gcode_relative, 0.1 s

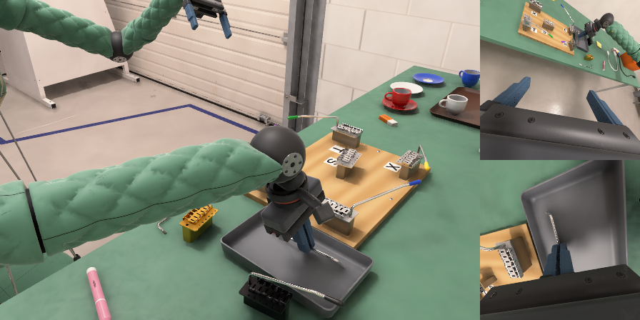R 835 -606 16, 32 3 -95, -77 -57 -28, 4. L 763 58 244, 13 -78 -61, -84 -41 35, 110. Camera 606 -1135 529, 17 84 -51, 98 -20 0

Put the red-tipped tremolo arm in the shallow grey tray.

T1 G91 G1 X0.5 Y0.1 Z-0.4 A0.0 B0.0 C0.0 S0.0
T2 G91 G1 X0.0 Y0.1 Z0.0
